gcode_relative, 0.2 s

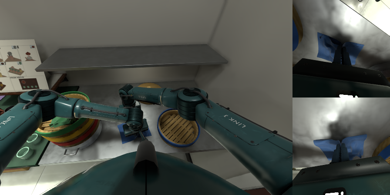R 464 82 49, -13 -5 -99, 32 -95 0, 3. L 378 55 50, 16 5 -99, -33 94 0, 4. Base. Head 0 46. Camera 110 0 609, 70 0 -72, 0 -100 0

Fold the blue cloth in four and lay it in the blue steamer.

T1 G91 G1 X0.1 Y0.6 Z5.4 A-0.5 B-0.1 C0.1 S0.0
T2 G91 G1 X-0.3 Y-0.1 Z6.5 A-0.2 B-0.2 C-0.2 S5.8
